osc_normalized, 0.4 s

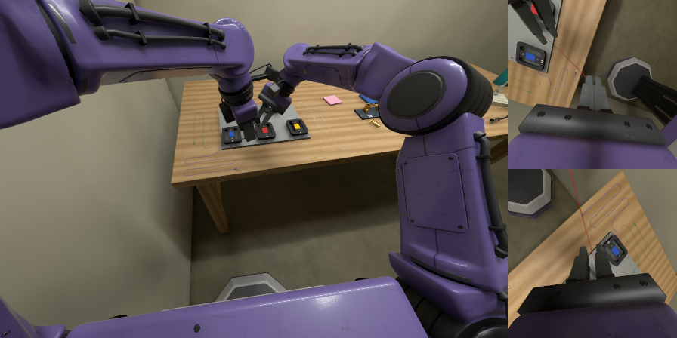R 612 -89 163, -8 53 -85, 46 77 44, 16. L 484 -43 223, 11 -18 -98, -97 -24 -6, 3. Camera 124 -10 537, 61 -8 -79, -12 -99 0

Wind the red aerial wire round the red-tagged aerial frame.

[0.000, 0.000, 0.000, 0.000, 0.000, 0.000, 0.66, -0.030, 0.003, 0.018, 0.000, 0.000, 0.000, 1.00]
